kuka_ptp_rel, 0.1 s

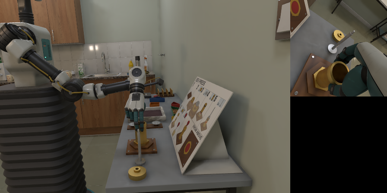R joints 39 -6 60 -42 -102 93, 547 -286 97, 0 1 -100, -12 -99 -1, 41, tips 14 18 124, 24 73 125, 7 74 125, -10 43 56, -22 42 50. Torso joints 391. Base. Camera 573 -1049 383, 0 98 -21, 100 -1 -5

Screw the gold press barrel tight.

PTP_REL {A1 1.90, A2 0.19, A3 -3.17, A4 1.35, A5 -1.82, A6 4.95}
GRIP(25.9)
